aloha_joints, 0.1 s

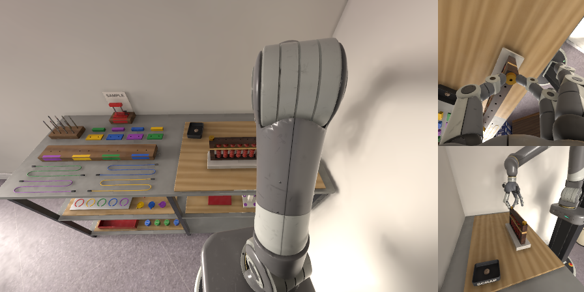R joints -16 17 -39 107 -7 71 118, 530 -142 215, 0 0 -100, -96 -26 0, 19, tips 0 -22 176, 30 95 177, 0 20 177, -30 95 176. Torso joints 758. Base. Camera 17 145 774, 65 -10 -76, -15 -99 0
[-0.280, 0.303, -0.675, 1.862, -0.121, 1.231, 2.052, 0.12, 0.000, -0.022, 0.176, 0.030, 0.095, 0.177, 0.000, 0.020, 0.177, -0.030, 0.095, 0.176, 0.758, 0.000, 0.000, 0.000]

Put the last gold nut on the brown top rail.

[-0.354, 0.323, -0.766, 1.863, -0.088, 1.244, 2.466, 0.02, 0.000, -0.020, 0.175, 0.030, 0.096, 0.176, 0.000, 0.016, 0.176, -0.030, 0.095, 0.176, 0.758, 0.000, 0.000, 0.001]
